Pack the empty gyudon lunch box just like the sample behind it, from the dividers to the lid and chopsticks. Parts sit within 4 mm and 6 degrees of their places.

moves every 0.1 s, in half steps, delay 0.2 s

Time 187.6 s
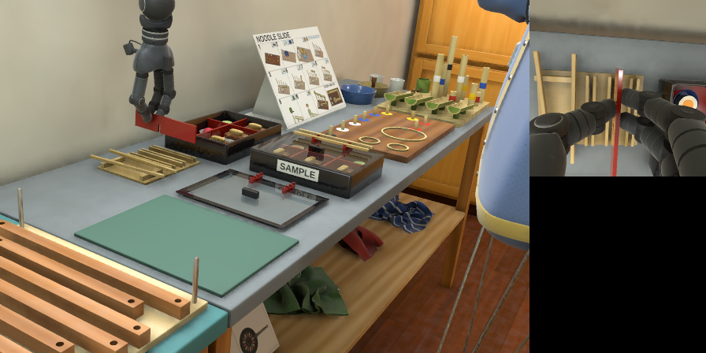C520 R438597622494599512554493584000t500489676i515510678m485510678e540479639

R589500602501500498500
R585500596e579496559
R567506575e558502542
R545512548502498499500
R521512521
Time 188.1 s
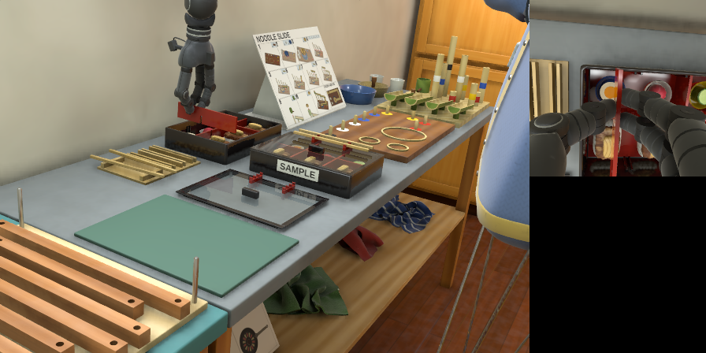C520 R461597648495599512554493584000t500489676i515510678m485510678e563477658

hold
R499496498
R501494498
hold
hold
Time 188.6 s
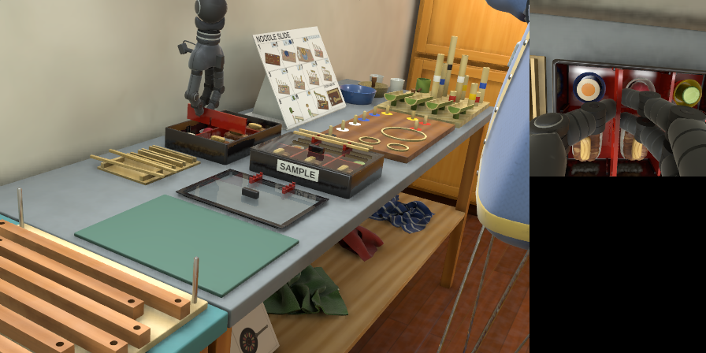C520 R464600653495599513553492584000t500489676i515510678m485510678e568478662

R501496498502502499500
R501494498502502501500
R501492498503502503500
R503490497504502505500
R503494497503502503500
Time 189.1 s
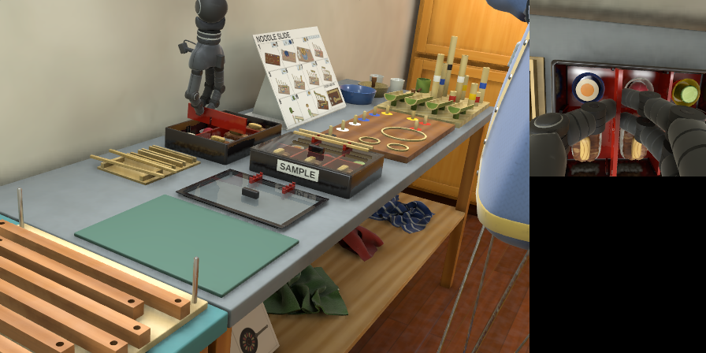C520 R465599653495599514554491584000t500489676i515510678m485510678e569478662

R503498497502502501500
R501504498
R501506496
R501508498
R503506497
